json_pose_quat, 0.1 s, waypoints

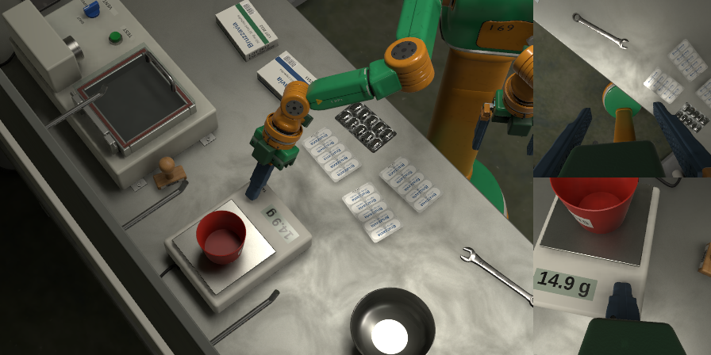R 425 -457 67, 39 -31 -87, -62 -79 1, 0. L 380 -26 255, 0 0 -100, 0 -100 0, 80. Camera 1179 -299 1570, -46 -8 -88, -13 99 -2
{"right": {"position": [0.425, -0.457, 0.067], "rotation": [0.088, 0.913, -0.316, 0.244], "gripper": 0.000}, "left": {"position": [0.380, -0.026, 0.255], "rotation": [0.001, -1.000, -0.001, 0.001], "gripper": 0.080}}

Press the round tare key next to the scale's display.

{"right": {"position": [0.414, -0.488, 0.102], "rotation": [0.087, 0.913, -0.316, 0.242], "gripper": 0.011}, "left": {"position": [0.381, -0.027, 0.256], "rotation": [0.000, -1.000, -0.001, 0.000]}}
